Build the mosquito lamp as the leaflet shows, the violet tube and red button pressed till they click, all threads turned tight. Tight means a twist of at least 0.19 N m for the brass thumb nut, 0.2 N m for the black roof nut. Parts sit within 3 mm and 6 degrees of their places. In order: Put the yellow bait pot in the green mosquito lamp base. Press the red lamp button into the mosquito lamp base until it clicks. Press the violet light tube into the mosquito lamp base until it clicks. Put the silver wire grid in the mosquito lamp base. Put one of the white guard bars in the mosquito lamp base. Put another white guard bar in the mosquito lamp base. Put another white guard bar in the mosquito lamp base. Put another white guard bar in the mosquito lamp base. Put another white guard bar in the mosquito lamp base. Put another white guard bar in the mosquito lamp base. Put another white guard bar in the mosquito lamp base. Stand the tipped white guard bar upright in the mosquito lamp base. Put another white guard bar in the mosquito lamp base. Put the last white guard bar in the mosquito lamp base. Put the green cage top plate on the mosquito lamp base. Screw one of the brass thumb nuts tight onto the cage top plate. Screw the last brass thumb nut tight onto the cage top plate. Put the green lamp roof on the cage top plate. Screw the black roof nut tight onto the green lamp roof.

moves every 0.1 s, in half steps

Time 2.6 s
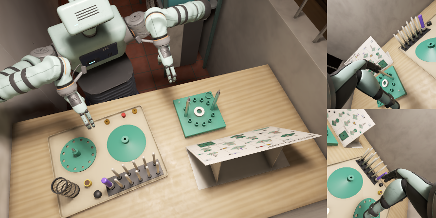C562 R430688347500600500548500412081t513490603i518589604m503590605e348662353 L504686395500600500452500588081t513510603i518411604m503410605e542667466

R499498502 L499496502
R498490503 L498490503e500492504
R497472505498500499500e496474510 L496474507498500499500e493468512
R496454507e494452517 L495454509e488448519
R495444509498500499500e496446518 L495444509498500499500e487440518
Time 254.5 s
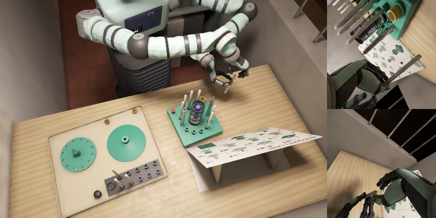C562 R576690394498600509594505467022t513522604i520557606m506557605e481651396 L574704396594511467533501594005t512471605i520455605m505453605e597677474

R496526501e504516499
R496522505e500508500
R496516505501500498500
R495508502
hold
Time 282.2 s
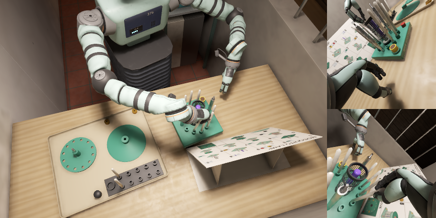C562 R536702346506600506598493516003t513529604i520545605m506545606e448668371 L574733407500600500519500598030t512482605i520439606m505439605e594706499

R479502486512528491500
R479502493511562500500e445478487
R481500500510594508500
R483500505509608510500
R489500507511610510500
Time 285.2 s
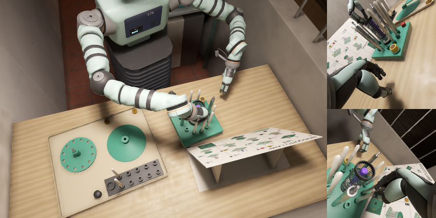C562 R536706350500600500598500519002t513530604i520544605m505544605e446669371 L574733407500600500519500598030t512482605i520439606m505439605e594706499

hold
hold
Rt500503499i499498499m500498499
R497498503500502500500t499500500i500499500m499500500
R497498503500504500500t500499500i500501500m500501500
R497496501498504499500t500499500i500502500m500502500
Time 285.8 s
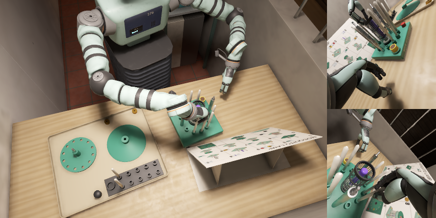C562 R536706350500600500599500517004t513528604i520545605m505545606e446669371 L574733407500600500519500598030t512482605i520439606m505439605e594706499

Rt500498500i500503500m500503500
R497496501500502500500t500497500i500503500m500503500
Rt500492500i500510500m500511500
Rt500494500
Rt500497500
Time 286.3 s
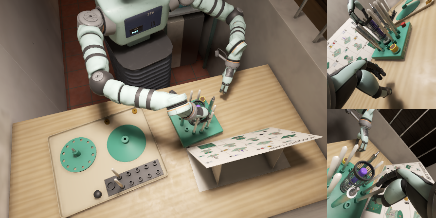C562 R536706350500600500599500516021t513522604i520555605m505555605e446668371 L574733407500600500519500598030t512482605i520439606m505439605e594706499

R497496503500498500500
R497492503500496500500
R497486503500494500500
R497470501
R494454500
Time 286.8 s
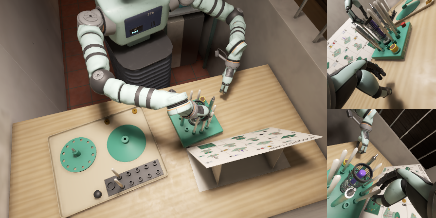C562 R536701350500600500598500519023t513522604i520556605m505557606e446667371 L574733407500600500519500598030t512482605i520439606m505439605e594706499

R481440493500502500500
R466434483500506500500
R443456469500512500500
R420484456500514500500e439492486
R410502448500516500500e430500487
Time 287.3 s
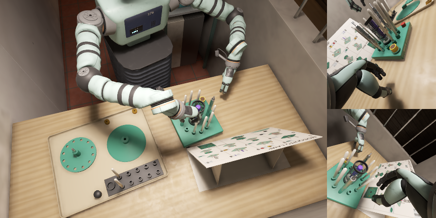C562 R522691341500600499600500510023t513522604i520556605m505557606e437661369 L574733407500600500519500598030t512482605i520439606m505439605e594706499

R408508448500516500500e431506492
R408512448500516500500e434510495
R408510448500516500500
R408510448500516500500
R408510448500516500500
